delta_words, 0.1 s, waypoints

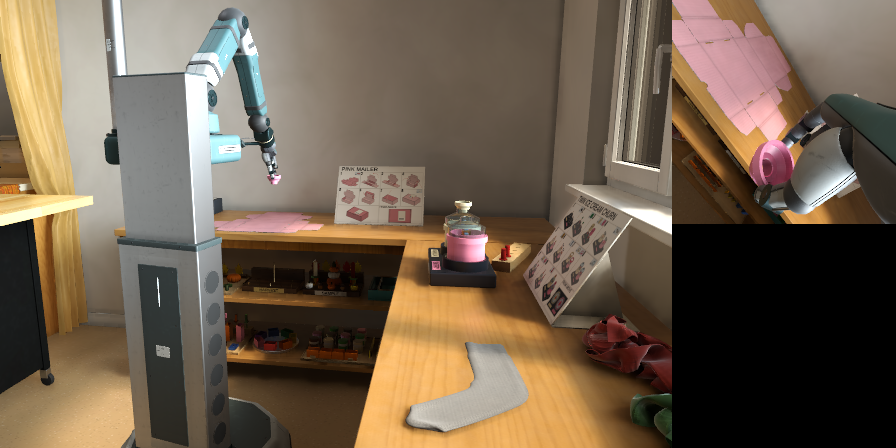R -248 199 2073, 21 98 -1, 5 0 100, 31, tips 15 15 124, 15 77 125, 6 45 62. Base. Camera 1224, 0 19 98, 100 1 0

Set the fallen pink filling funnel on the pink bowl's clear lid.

R right 1 tipaway 0 close 14t501516497i502483497m500500500 B585489353
